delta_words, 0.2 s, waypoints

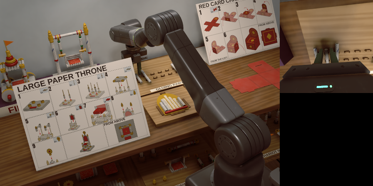R -82 817 1358, 0 100 0, 94 0 35, 22. Base. Camera 1628, -4 56 82, 100 8 0

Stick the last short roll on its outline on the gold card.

R right 0 close 12 B500500500
